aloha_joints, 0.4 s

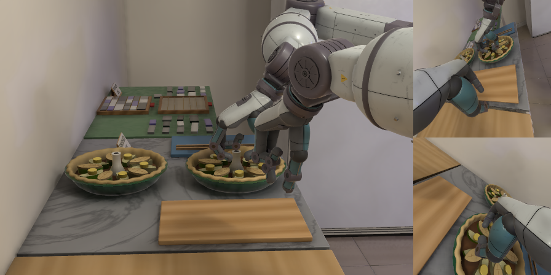R joints 139 49 -105 128 57 -75 86, 677 -110 75, 0 0 -100, 100 0 0, 12, tips 24 35 134, 26 81 136, 9 54 93. L joints 146 65 -105 121 104 -52 -7, 637 180 146, 0 0 -100, -49 87 0, 14, tips 21 -34 153, 23 -83 155, 8 -54 93. Torso joints 291. Camera 825 1078 513, -6 -95 -30, -100 6 0
[2.550, 1.142, -1.827, 2.120, 1.810, -0.911, -0.127, 0.12, 0.021, -0.034, 0.153, 0.023, -0.083, 0.155, 0.008, -0.054, 0.093, 2.425, 0.851, -1.837, 2.227, 0.987, -1.311, 1.495, 0.10, 0.024, 0.035, 0.134, 0.026, 0.081, 0.136, 0.009, 0.054, 0.093, 0.291]

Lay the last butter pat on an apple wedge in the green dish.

[2.550, 1.142, -1.827, 2.120, 1.810, -0.911, -0.126, 0.12, 0.021, -0.034, 0.153, 0.023, -0.083, 0.155, 0.008, -0.054, 0.093, 2.444, 0.850, -1.817, 2.225, 1.022, -1.332, 1.476, 0.10, 0.024, 0.034, 0.134, 0.026, 0.081, 0.136, 0.009, 0.054, 0.093, 0.291]
